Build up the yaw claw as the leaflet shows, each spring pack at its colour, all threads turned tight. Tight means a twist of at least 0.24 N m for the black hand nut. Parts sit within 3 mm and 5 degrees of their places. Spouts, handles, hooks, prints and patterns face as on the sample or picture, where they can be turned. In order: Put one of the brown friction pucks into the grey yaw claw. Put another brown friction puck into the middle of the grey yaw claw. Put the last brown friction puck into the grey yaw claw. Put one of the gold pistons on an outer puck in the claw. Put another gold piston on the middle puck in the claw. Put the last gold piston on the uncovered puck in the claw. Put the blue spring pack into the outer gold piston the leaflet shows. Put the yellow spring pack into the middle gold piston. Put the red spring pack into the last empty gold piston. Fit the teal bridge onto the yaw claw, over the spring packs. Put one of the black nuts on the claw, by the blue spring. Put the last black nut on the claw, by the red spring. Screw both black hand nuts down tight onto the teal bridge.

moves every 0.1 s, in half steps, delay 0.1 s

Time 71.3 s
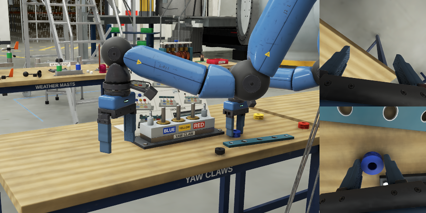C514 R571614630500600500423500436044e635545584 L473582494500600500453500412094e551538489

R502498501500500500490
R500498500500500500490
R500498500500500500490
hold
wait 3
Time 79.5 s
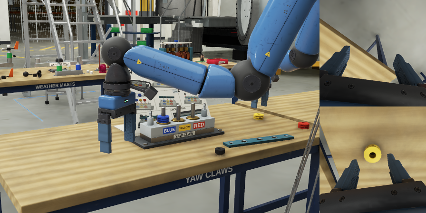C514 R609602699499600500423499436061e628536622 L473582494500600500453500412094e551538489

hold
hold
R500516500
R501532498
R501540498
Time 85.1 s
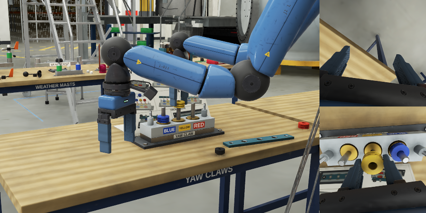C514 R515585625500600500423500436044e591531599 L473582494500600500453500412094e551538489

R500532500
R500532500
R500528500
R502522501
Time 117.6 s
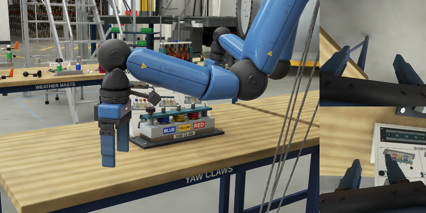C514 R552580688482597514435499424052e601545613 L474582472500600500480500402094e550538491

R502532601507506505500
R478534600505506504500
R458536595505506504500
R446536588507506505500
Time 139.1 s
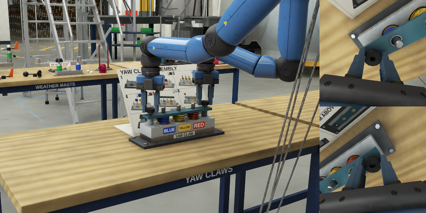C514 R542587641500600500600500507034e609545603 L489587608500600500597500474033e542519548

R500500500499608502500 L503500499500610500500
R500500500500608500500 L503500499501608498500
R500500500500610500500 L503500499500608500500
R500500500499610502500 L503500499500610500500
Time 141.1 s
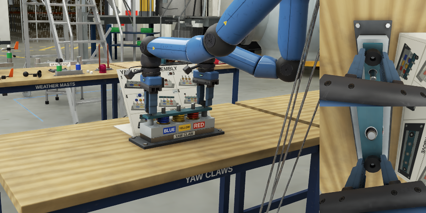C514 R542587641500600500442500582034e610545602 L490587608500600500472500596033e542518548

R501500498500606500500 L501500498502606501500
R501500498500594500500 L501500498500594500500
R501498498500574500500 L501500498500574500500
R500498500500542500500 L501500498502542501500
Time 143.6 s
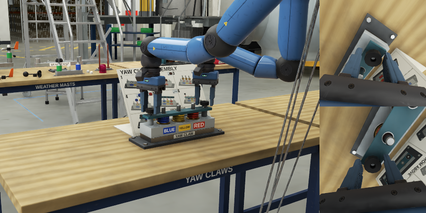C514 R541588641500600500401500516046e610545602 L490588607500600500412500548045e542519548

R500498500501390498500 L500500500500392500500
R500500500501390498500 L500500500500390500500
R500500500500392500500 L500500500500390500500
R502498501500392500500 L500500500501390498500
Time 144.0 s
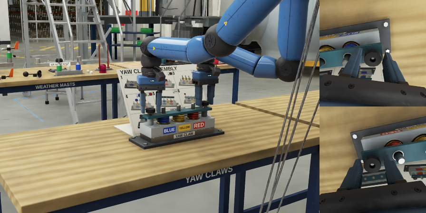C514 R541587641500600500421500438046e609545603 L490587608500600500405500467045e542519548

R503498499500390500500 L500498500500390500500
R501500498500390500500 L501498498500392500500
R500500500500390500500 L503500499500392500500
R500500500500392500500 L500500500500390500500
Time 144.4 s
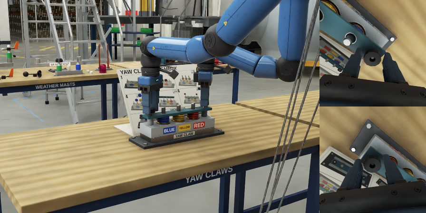C514 R542587641500600500493500400046e610545602 L490587607500600500461500408045e542519548

R500500500500392500500 L499500502500392500500
R500500500500390500500 L500500500500392500500
R500498500500392500500 L501500498500392500500
R500498500500392500500 L501500498500390500500
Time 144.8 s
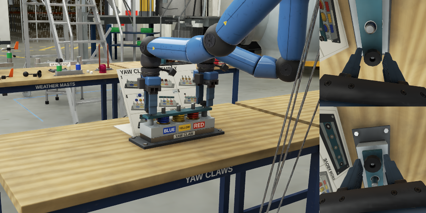C514 R541587641500600500569500428046e610545602 L489587608500600500541500409045e542518548

R500500500500390500500 L500500500500390500500
R501500498500390500500 L500498500500390500500
R500500500500390500500 L502498501500390500500
R500500500500392500500 L502500501500392500500
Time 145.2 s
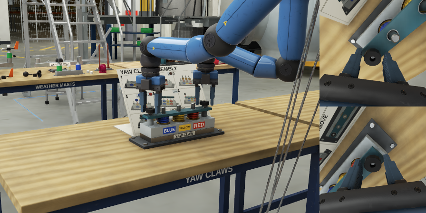C514 R541587641500600500600500503046e609545603 L489587607500600500595500470045e541518548

R500498500500394500500 L500500500500394500500
R500498500500406500500 L500500500500406500500
R500500500500426500500 L500498500500426500500
R501500498500458500500 L501500498500458500500
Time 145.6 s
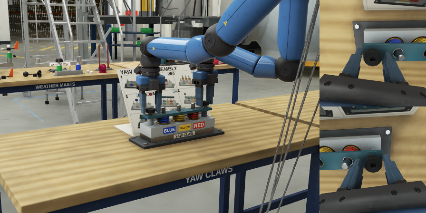C514 R541587641501600500571500570046e609545603 L490587608500600500590499543045e542519548

R501498498499486502500 L501500498
hold
R502500501500500500460 L500498500499500502460
R502500501500500500460 L500498500499500502460
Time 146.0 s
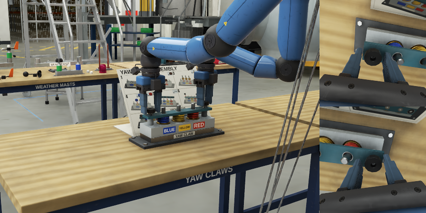C514 R541587641500600500562500578046e610545603 L490587607500600500585500553045e542519547

R500500500500500500460 L500500500500500500460
hold
R498500499500500500466 L500500500500500500490
L500500500500500500490
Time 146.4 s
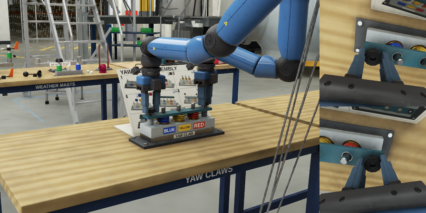C514 R542587641500600500562500578034e610545602 L490587607500600500584500554033e542519548

R500500500500506500500 L500500500500506500490
R500500500500532500500 L500500500500532500500
R500500500500560500500 L500500500500560500500
R500500500500584500500 L500500500500584500500
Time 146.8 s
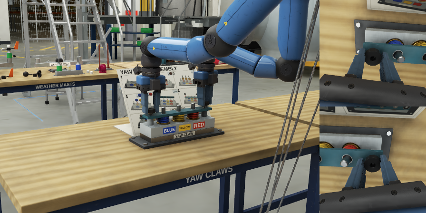C514 R542587641500600500574500567034e610545602 L490587607500600500592500538033e542519548

R500500500500602500500 L500500500500600500500
R500500500500608500500 L502500501500608500500
R500500500500608500500 L502500501500610500500
R500500500500608500500 L502500501500610500500
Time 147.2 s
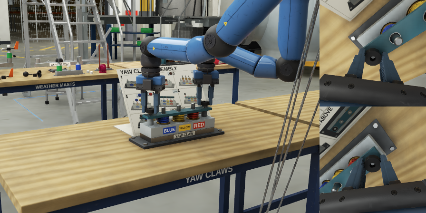C514 R542587641500600500600500497034e610545602 L489588607500600500593500464033e542519548

R500500500500610500500 L502500501500610500500
R500500500500610500500 L502500501500610500500
R500500500500610500500 L504500500500610500500
R500500500500610500500 L504500500500608500500
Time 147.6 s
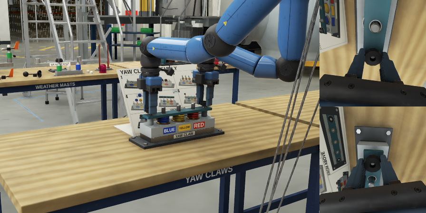C514 R541587641500600500565500424034e610545602 L489588608500600500536500407033e542519548

R501500498500610500500 L504500500500608500500
R501500498500608500500 L505500498500610500500
R501500498500608500500 L505500498500610500500
R501500498500610500500 L503500497500610500500
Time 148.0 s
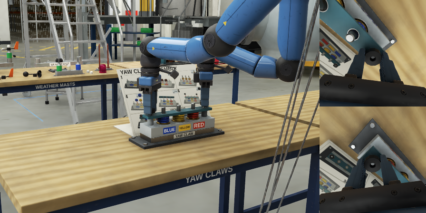C514 R541587641500600500487500401034e610545602 L489588608500600500455500411033e542519548

R501500498500610500500 L503500497500610500500
R501500498500608500500 L503500497500608500500
R501500498500610500500 L503500497500608500500
R501500498500610500500 L502500496500610500500
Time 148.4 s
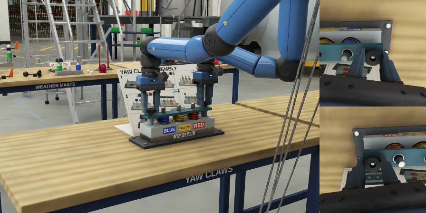C514 R541587641500600500418500443034e610545603 L489588608500600500404500473033e542518548

R501500498500610500500 L502500496500610500500
R501500498500610500500 L502500496500610500500
R501500498500608500500 L500500496500608500500
R501500498500608500500 L500500496500610500500
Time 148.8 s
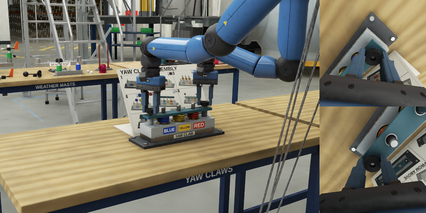C514 R542588641500600500403500523034e609545603 L490588608500600500416500554033e542518548

R499500497500610500500 L500500496500610500500
R499500497500610500500 L500500496500608500500
R499500497500608500500 L499500497500608500500
R499500497500610500500 L499500497500610500500
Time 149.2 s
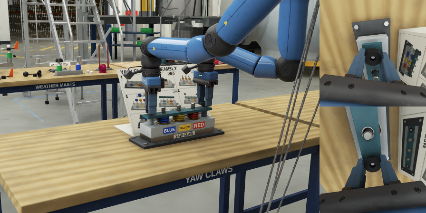C514 R542588641500600500451500587034e609545603 L490588608500600500483500598033e542519548

R499500497500606500500 L499500497500606500500
R499500497500594500500 L498500499500594500500
R499500497500576500500 L498500499500576500500
R498500499500542500500 L498500499500542500500
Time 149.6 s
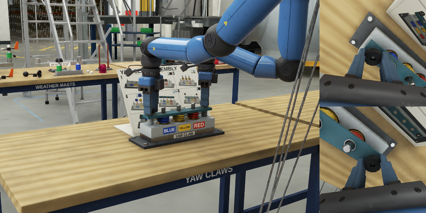C514 R542588641500600500524500597034e610545602 L490588607500600500554500584033e542519548

R498500499500514500500 L498500499500514500500
hold
hold
R498500499500498500512 L500500500500500500512
hold
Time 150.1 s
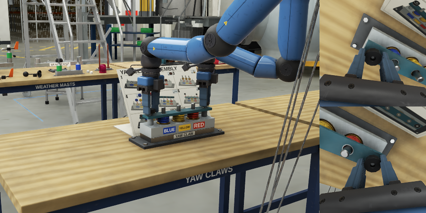C514 R542588641500600500536500593034e609545603 L490588607500600500564500577033e542519548

hold
hold
hold
hold
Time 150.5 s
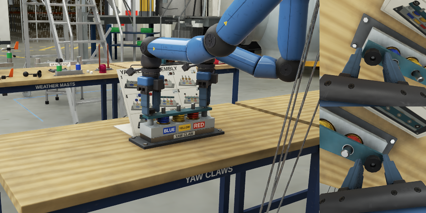C514 R541588641500600500535500594046e609545603 L490588607500600500564500576045e542519548

R503500499500496500500 L500498500500494500500
R503498499500470500500 L500498500500468500500
R500498500502440501500 L500500500500440500500
R500500500502414501500 L500500500500416500500
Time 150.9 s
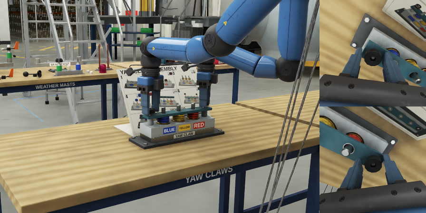C514 R542588641500600500526500597046e610545602 L490588608500600500556500583045e542518548

R500500500500398500500 L500500500500398500500
R500500500500394500500 L500498500500392500500
R500500500500392500500 L500500500500392500500
R500500500500390500500 L501500498500390500500
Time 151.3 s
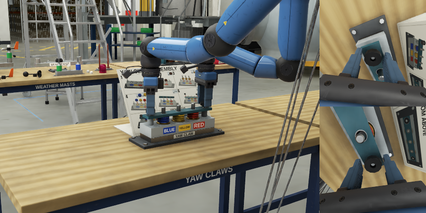C514 R541588641500600500455500589046e610545602 L489588608500600500487500599045e542518548

R500500500500390500500 L501500498500390500500
R500500500500392500500 L500498500500392500500
R500498500501392498500 L500498500500392500500
R500498500501390498500 L500500500500390500500
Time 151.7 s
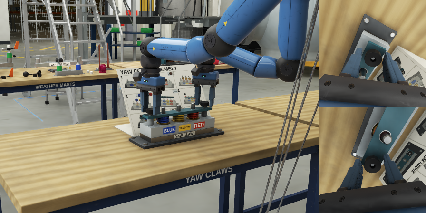C514 R541588641500600500404500527046e610545602 L489588607500600500418500557045e542519548

R501500498500390500500 L500500500500390500500
R501500498500392500500 L500500500500392500500
R502500501500392500500 L502500501500392500500
R502500501500390500500 L502498501500390500500
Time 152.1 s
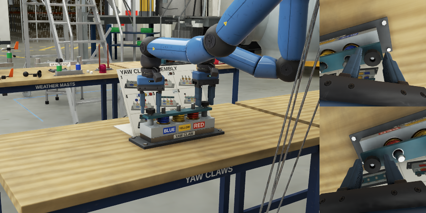C514 R541588641500600500416500446046e610545602 L489588608500600500403500477045e542519548

R500500500500390500500 L500498500500390500500
R500498500500392500500 L500500500500392500500
R500500500500392500500 L500500500501392498500
R500500500500390500500 L500500500501392498500
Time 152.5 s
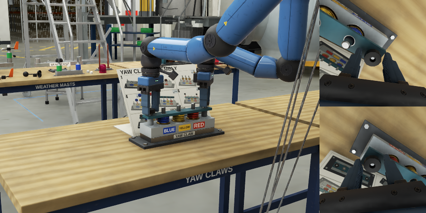C514 R542588641500600500483500401046e610545602 L490588608500600500452500413045e542519548

R500500500501390498500 L501500498500390500500
R500498500501392498500 L500498500500390500500
R501498498500392500500 L500500500500392500500
R500500500500390500500 L500500500500392500500
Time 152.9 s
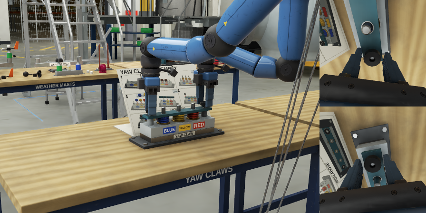C514 R541588641500600500562500421046e609545603 L490588608500600500532500405045e542519548

R500500500500390500500 L501500498500390500500
R500500500500392500500 L500498500500390500500
R500500500500392500500 L500498500500392500500
R500500500500392500500 L500500500500392500500
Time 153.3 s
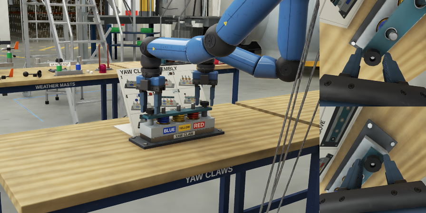C514 R541588641500600500600500493046e610545603 L489588608500600500592500461045e542519548

R500498500500394500500 L500500500500394500500
R501498498500406500500 L500500500500406500500
R501500498500426500500 L500498500500426500500
R500500500500458500500 L500500500500458500500
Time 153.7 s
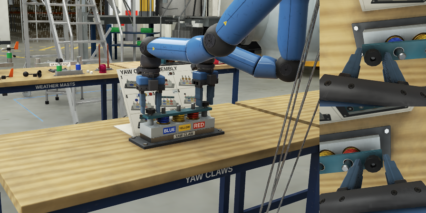C514 R541588641500600500576500565046e610545603 L489588608500600500593500537045e542518548

R500500500500486500500 L500500500500486500500
hold
R500500500500500500460 L500498500500500500460
R500500500500500500460 L500498500500500500460
R500498500500500500460 L502500501500500500460
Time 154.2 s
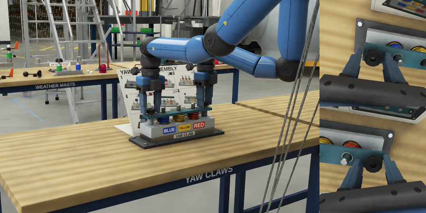C514 R541588641500600500562500578046e610545603 L489588608500600500584500554045e541518548

hold
L501500498
R500500500499500502463 L501498498500500500465
hold
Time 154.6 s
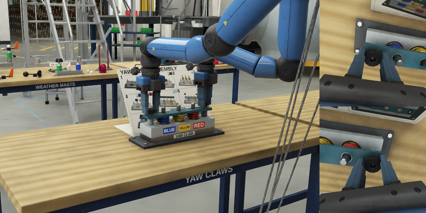C514 R542588641500600500562499578034e610545603 L489588608500600500584500554034e541518548

hold
R501500498499506502500 L501498498500506500500
R501500498499530502500 L501500498500532500500
R499500497499560502500 L501500498500560500500
R499500497499586502500 L501500498500584500500
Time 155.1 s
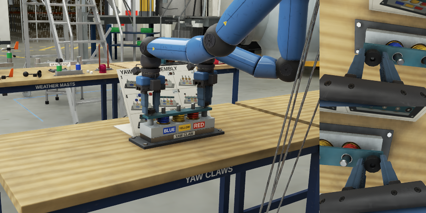C514 R542588641500600500569499572034e610545602 L489588608500600500589500545034e542519548

R499500497499602502500 L501500498500602500500
R499500497499608502500 L501500498500608500500
R499500497499608502500 L501500498500608500500
R499500497499610502500 L501500498500610500500
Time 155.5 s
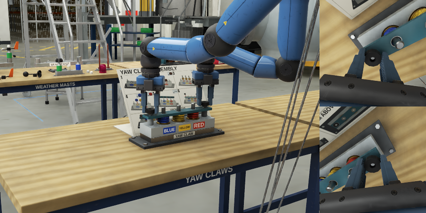C514 R542588641501600500600499508034e609545603 L489588608500600500597500474034e542518548

R499500497501610503500 L500500500500610500500
R499500497502610501500 L500500500500610500500
R499500497502610501500 L500500500502610501500
R499500497502610501500 L498500499500610500500
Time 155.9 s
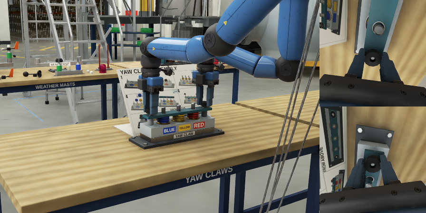C514 R542588641501600500573499431034e609545603 L490588608500600500546500411034e542518548

R499500497502610501500 L498500499500608500500
R499500497502610501500 L500500500502608501500
R499500497502610501500 L500500500500610500500
R499500497502608501500 L500500500500610500500
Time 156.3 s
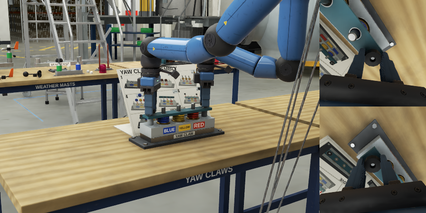C514 R542588641500600499497499400034e609545603 L490588608500600500465500406034e542518548

R499500497502608501500 L500500500500608500500
R499500497502610501500 L500500500500608500500
R499500497503610499500 L500500500500610500500
R499500497501610498500 L500500500500610500500
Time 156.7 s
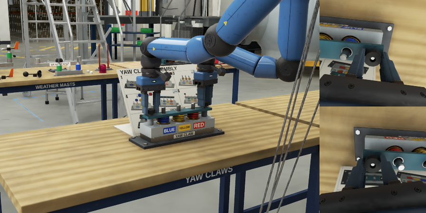C514 R542588641500600500424499435034e610545602 L489588608500600500407500463034e542519548

R499500497501610498500 L500500500500610500500
R499500497501608498500 L500500500500610500500
R499500497501608498500 L500500500500610500500
R499500497501610498500 L500500500500610500500
